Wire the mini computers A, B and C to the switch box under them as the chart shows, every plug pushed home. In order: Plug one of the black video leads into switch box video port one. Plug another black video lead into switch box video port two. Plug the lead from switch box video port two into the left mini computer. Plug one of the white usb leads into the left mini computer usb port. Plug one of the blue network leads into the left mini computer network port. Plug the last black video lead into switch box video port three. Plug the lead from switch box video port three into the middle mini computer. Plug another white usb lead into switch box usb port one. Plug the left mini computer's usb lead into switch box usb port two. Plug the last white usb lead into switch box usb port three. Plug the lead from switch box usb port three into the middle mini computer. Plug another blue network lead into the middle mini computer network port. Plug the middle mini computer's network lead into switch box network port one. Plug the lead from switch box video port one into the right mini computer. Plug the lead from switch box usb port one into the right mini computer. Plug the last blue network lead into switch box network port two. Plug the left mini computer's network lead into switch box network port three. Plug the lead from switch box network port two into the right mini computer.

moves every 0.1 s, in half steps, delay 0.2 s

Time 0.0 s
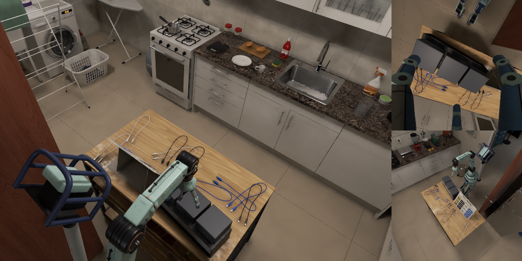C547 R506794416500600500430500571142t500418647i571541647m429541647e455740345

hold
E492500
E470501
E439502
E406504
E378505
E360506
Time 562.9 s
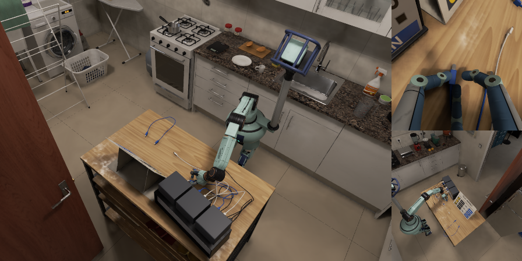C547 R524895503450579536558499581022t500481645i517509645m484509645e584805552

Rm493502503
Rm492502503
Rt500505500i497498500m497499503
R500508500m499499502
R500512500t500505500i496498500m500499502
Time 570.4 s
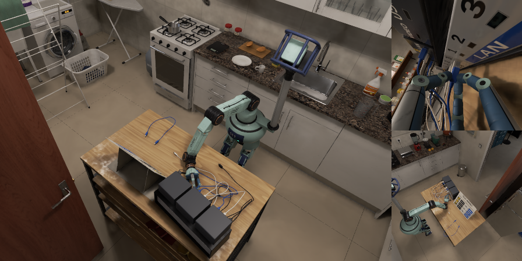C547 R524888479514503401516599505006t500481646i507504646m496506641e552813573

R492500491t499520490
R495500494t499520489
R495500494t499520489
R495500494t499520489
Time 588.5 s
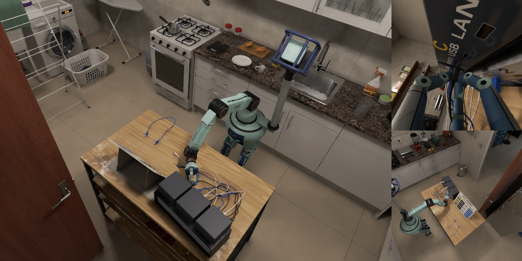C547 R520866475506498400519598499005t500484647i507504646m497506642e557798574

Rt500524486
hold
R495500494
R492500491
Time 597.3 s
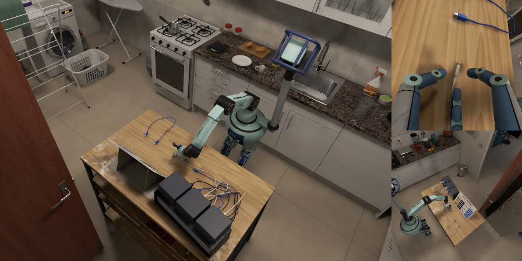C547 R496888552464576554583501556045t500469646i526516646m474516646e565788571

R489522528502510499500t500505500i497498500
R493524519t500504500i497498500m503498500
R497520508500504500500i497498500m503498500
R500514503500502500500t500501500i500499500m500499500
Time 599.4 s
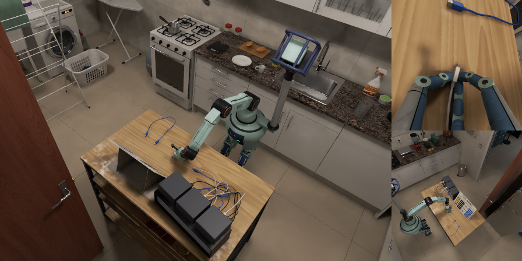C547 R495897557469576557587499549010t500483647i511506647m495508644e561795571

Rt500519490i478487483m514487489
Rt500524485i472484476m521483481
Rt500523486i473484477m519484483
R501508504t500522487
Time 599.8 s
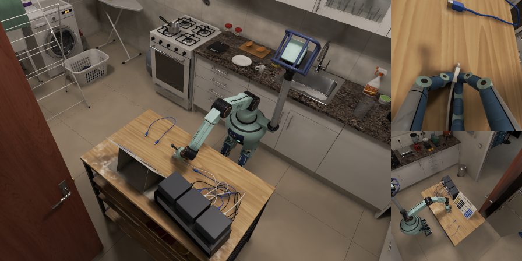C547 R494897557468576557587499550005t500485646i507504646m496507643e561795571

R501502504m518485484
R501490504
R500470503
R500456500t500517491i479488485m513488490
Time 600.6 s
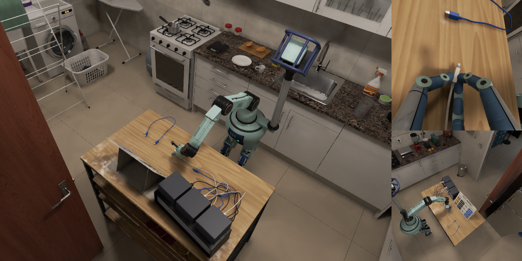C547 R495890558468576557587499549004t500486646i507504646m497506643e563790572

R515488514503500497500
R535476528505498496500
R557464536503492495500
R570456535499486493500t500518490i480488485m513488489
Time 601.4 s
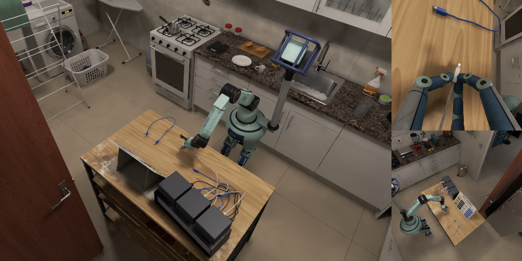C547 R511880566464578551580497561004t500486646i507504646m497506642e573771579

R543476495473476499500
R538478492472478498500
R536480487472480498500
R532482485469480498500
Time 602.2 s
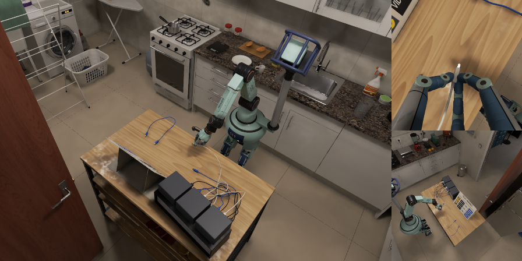C547 R528870561457590501556526579003t500486646i507504646m497506642e592747601

R522488476468484496500
R521488472468484496500
R519490470466484497500
R518492469466484497500
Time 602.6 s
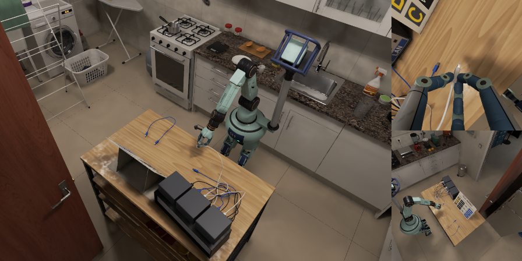C547 R534868555461588474547543577003t500486646i507504646m497506642e596744608

R515494466468484496500
R513494463468482496500
R510496462468484496500
R507496459468486496500
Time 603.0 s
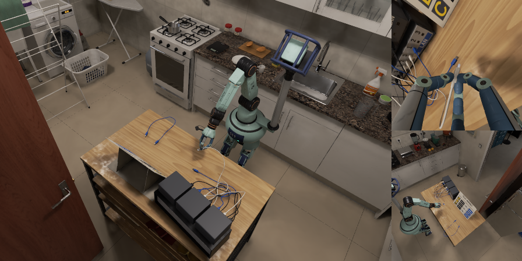C547 R537865547467579449539561569003t500486646i507504646m497506642e596743610

R505496456466484495500
R502496453465484493500
R498498454468484493500
R495500451468484493500
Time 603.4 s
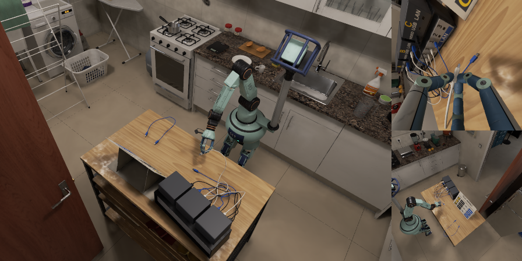C547 R539864537477565428534575557003t500486646i507504646m497506642e590746607

R493500448466484495500
R488500447466484495500
R483502443466484495500
R476504439466484497500
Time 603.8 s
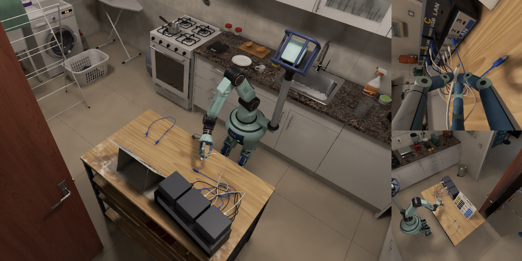C547 R538863525489547412532585541003t500486646i507504646m497506642e578754601

R470504434467484502500
R464504428467482505500
R455506423468484509500
R446510422472486513500
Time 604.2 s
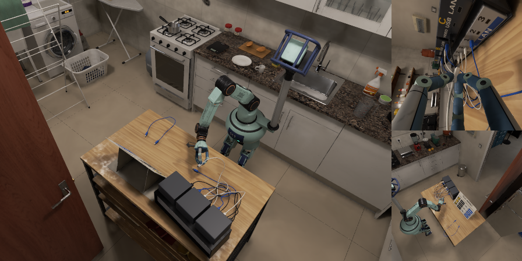C547 R533863511501524403529593523003t500486646i507504646m497506642e566767593

R444510429479490515500
R447508438483496514500i475483479
R457504453488500513500
R467504468492500509500
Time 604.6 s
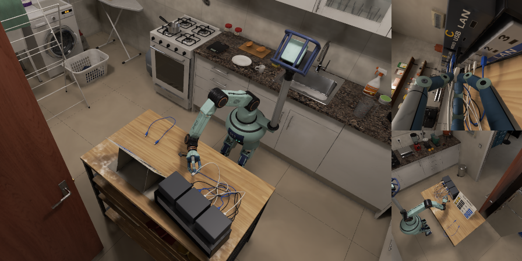C547 R522864495510507401519598508003t500486646i507504646m497506642e556785584

R482502482
R495500494498502501500t499521488i477485482m516487487
R500498500t499520489i479486484m514487488
Rt499517491i483488487m511489491
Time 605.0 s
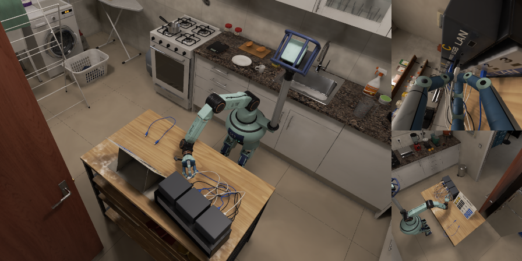C547 R516865488510502401514599503003t500486646i507504646m498506642e552794581

R497502497500502500500
R492502488498506494500
R487504479497510490500
R486502480498510491500
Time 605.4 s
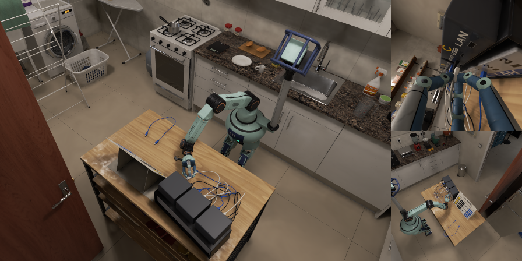C547 R516865488509501400514599503004t500486646i507504646m497506642e553794581

R485500486
R489500491
R492500494
R495500494
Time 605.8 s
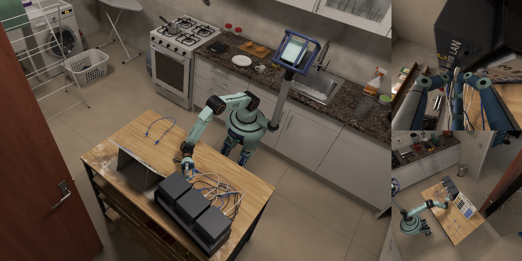C547 R513865484504500400519598500004t500486646i507504646m497506642e553796579

R493500495
Rt499520489i480487485m514488489
R497502497t499522487i477485482m516486486
Rt499524485i475484479m518485483
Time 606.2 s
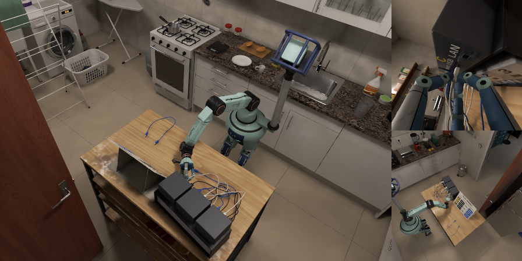C547 R512865484504500400519598500003t500486646i507504646m497506642e553797579

Rt499524485
Rt499524485
R496500495t499523486m518485484
R493500492
R491502492
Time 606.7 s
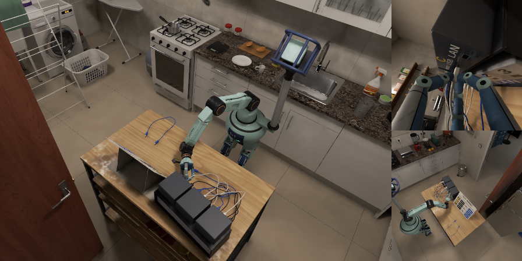C547 R512865483504500400519598500003t500486646i507504646m498506642e553797579

R491502489
R490500488
R488500486
R488502486
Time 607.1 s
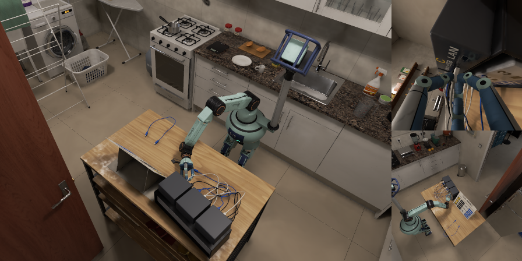C547 R511865483504499400519598500003t500486646i507504646m498506642e552798579

R494502490
Rt499523486i473485477
Rt499523486
Rt499523486
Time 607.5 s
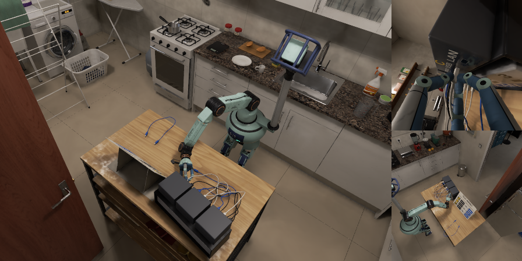C547 R511865482504499400519598500003t500486645i507504646m498506642e552799578

R493502492t500512494i485491490m510492493
R495502494t500499500i500499500m501500500
R495500497t500498500i502501500m499501500
R497500500t500496500i503502500m497502500
Rt500490500i512507500m489504501
R503500503t500481500i517510500m482507503
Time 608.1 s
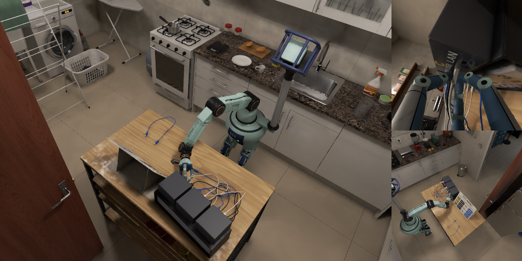C547 R510865482504500400519598500008t500483646i509505646m496508643e552799579

R504498505t500488500m482507503
R504498507t500496500m488505502
R503498519i505503501m493502502
R503496531
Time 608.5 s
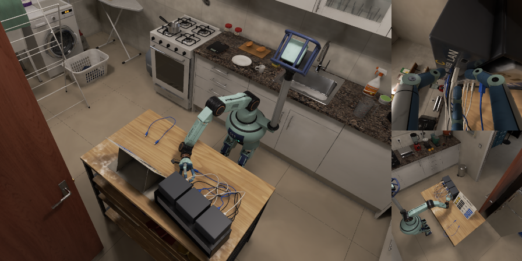C547 R511865483503500400519598500041t500468646i524514646m479514645e552798579

R503494540504498505500i501500500
R501496538510496512500m499500500
R500496534515496521500
R499492535521496527500
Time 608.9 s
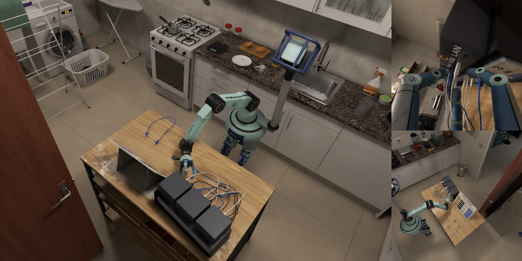C547 R511864490504502400516599503046t500469646i527516647m474515647e552795582

R500490534523496530500
R499490530523496530500
R500490524525496529500
R500486521525496529500
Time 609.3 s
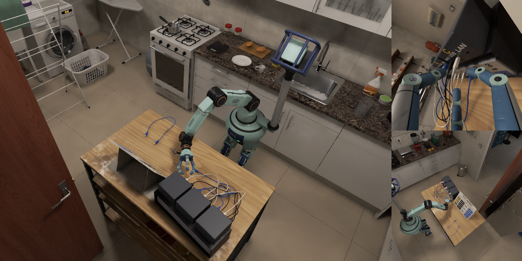C547 R511863497505518402496598517046t500469646i527515646m473515647e554785587

R502486517523496530500
R500486513523496530500
R501486507525496529500
R501484504525496529500
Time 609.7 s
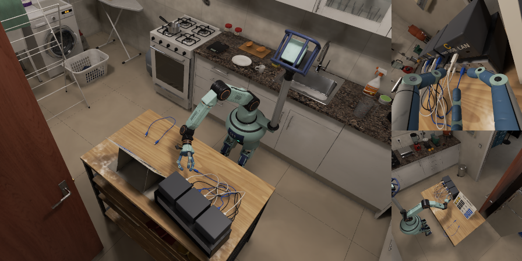C547 R511861502502535406474590534046t500469646i527515646m473515647e559775591

R503484503523496530500
R503482500523496530500
R503482497522496529500
R503482495522496529500
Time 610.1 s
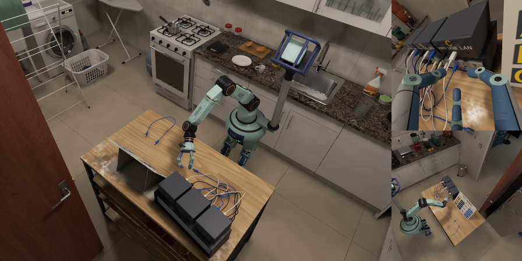C547 R511858503495551414454575547046t500469646i527515646m473515647e566767593

R503482492525498529500
R503480492525498529500
R505480490523496530500
R506484489522496529500
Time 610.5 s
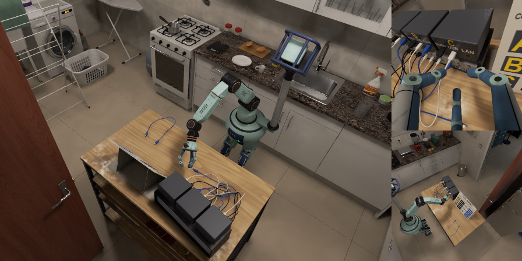C547 R511854502485563424438554557046t500469646i527515646m473515647e573761593

R506486489521496524500
R505486490520498523500
R503490495513500518500
R503496497505500509500
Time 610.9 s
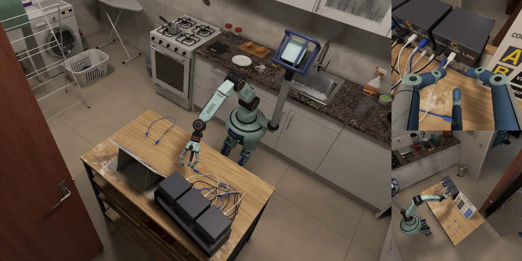C547 R512851500474570433427531561046t500469646i527515646m473515647e579758592

hold
hold
R492492518500502500500
R480486538501504502500
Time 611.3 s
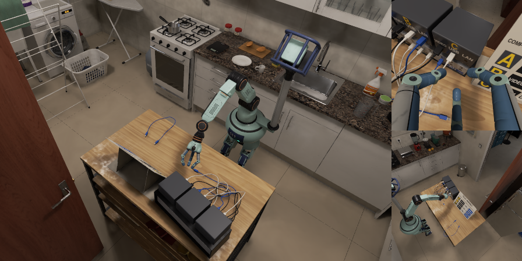C547 R512850500470571436425524562046t500469646i527515646m473515647e581756592

R468494561503504503500
R460508579505506503500
R455518586508506503500
R455522586508506503500
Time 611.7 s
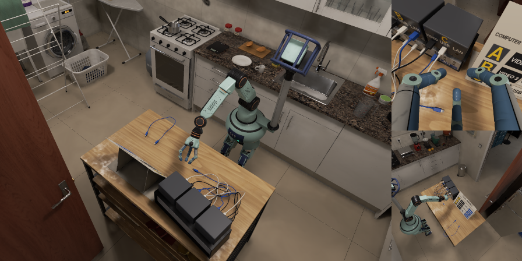C547 R507849510467571438426522564046t500469646i527515646m473515647e582754595

R458526583508506503500
R457528585508506503500
R457530585507506502500
R457532582507506502500
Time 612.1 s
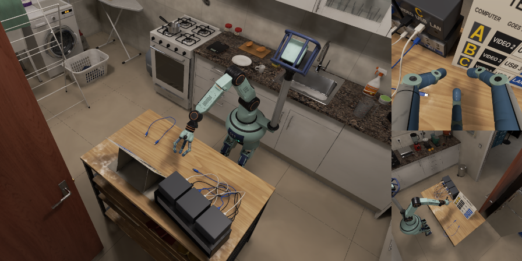C547 R498853529462574444429516568046t500469646i527515646m473515647e579753601

R457532582507506502500
R457532582507506502500
R458534583507508505500
R458536581507508505500
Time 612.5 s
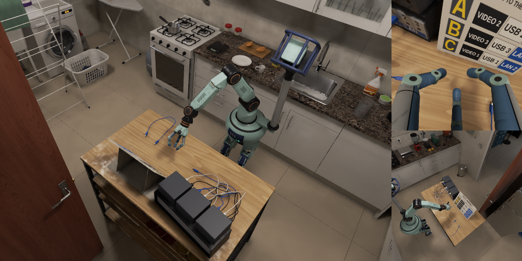C547 R488860547459576449431512572046t500469646i527515646m473515647e574755605

R460536579505506503500
R458538581505506503500
R457538582507508505500
R457540579505508506500
